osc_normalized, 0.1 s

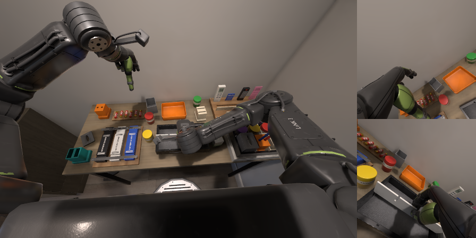R 360 -35 90, 6 -2 -100, 100 -1 6, 0, tips 16 40 124, 24 54 125, 8 53 126, -10 43 55, -22 42 50. L 502 149 326, 0 0 -100, -100 0 0, 96, tips 15 12 123, 23 -106 124, 6 -106 125, -10 -40 67, -21 -39 59. Base. Head -3 56. Camera 95 -3 621, 56 -3 -83, -6 -100 0

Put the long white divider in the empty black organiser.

[-0.001, -0.001, -0.052, 0.000, 0.000, 0.000, 1.00, 0.000, 0.000, 0.000, 0.000, 0.000, 0.000, 0.000, 0.000, 0.000, 0.000, 0.000, 0.000, 0.000, 0.000, 0.000, 0.000, 0.000, 0.000, 0.000, 0.000, 0.000, -1.00, 0.000, 0.000, 0.000, 0.000, 0.000, 0.000, 0.000, 0.000, 0.000, 0.000, 0.000, 0.000, 0.000, 0.000, 0.000, 0.000, 0.000, 0.000, 0.000, 0.000]
